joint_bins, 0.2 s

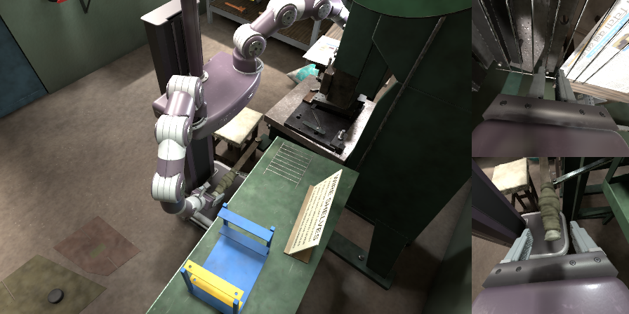R joints 62 96 20 85 35 36 -14, 153 -201 654, -5 82 -58, 100 5 -1, 75. L joints 59 56 24 49 31 37 -70, 421 663 903, 42 9 -90, -22 98 0, 24. Torso joints 743. Base. Camera 622 -714 1786, -35 51 -79, 82 57 1

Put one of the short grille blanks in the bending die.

128 128 128 128 128 128 128 203 125 127 132 130 131 122 127 0 128 128 128 128
